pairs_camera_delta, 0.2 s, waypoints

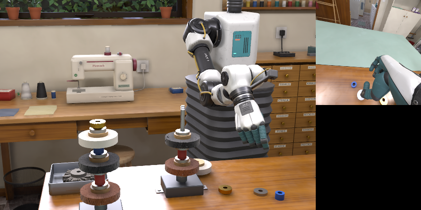R 300 117 1134, 40 90 17, -17 25 -95, 20, tips 16 22 106, 17 71 107, 6 43 74, -10 40 66, -22 39 60. Base. Camera 551, 0 -97 -25

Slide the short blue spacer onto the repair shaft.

position x=+21 y=+48 z=+9 rotation rx=-0.2 ry=+0.1 rz=+0.0 grip=+1 thumb thumb_x=+0 thumb_y=+0 thumb_z=+0 index index_x=+0 index_y=+0 index_z=+0 middle middle_x=+0 middle_y=+0 middle_z=+0 ring ring_x=+0 ring_y=+0 ring_z=+0 little little_x=+0 little_y=+0 little_z=+0 | base forward=+0 left=+0 turn_left=+0.0
